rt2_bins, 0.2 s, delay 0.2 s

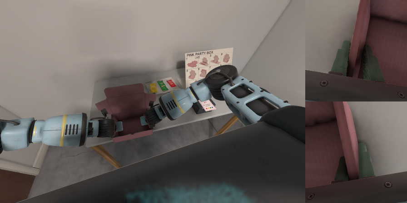R 481 -112 799, 45 -2 -90, -6 -100 -1, 9. L 483 103 823, 50 3 -87, -6 -100 -7, 22. Base. Head -17 49. Camera 116 -23 1417, 63 -20 -75, -30 -96 0

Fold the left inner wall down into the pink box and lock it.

0 128 128 128 128 128 128 255 128 129 129 116 129 128 255 128 128 128 128 128
